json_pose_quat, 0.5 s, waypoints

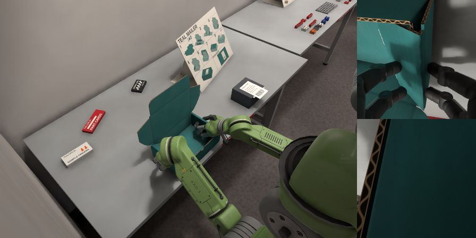R 562 -145 33, 78 -9 -62, 6 100 -6, 4, tips 18 -10 146, 18 9 142, -18 9 143, -18 -11 146. L 537 92 77, 46 -27 -85, 8 96 -27, 30, tips 19 20 145, 18 -26 145, -18 -20 145, -18 19 145. Base. Camera 103 462 893, 48 -48 -73, -73 -68 -2
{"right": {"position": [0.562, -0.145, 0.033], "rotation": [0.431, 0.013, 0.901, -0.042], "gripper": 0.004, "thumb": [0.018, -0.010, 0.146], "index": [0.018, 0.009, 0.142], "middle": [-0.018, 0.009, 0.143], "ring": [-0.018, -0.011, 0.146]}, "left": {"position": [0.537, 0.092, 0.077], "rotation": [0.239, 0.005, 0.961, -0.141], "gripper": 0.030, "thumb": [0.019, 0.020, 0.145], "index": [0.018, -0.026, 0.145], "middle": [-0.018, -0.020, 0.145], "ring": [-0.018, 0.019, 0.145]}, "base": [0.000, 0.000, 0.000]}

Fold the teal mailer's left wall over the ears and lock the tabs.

{"right": {"position": [0.561, -0.146, 0.024], "rotation": [0.445, 0.011, 0.895, -0.036], "gripper": 0.000, "thumb": [0.018, 0.002, 0.140], "index": [0.017, 0.000, 0.137], "middle": [-0.018, -0.015, 0.128], "ring": [-0.019, 0.010, 0.135]}, "left": {"position": [0.539, 0.091, 0.079], "rotation": [0.393, -0.025, 0.918, -0.048], "gripper": 0.008, "thumb": [0.019, 0.012, 0.144], "index": [0.018, -0.015, 0.144], "middle": [-0.018, -0.013, 0.144], "ring": [-0.018, 0.011, 0.144]}}
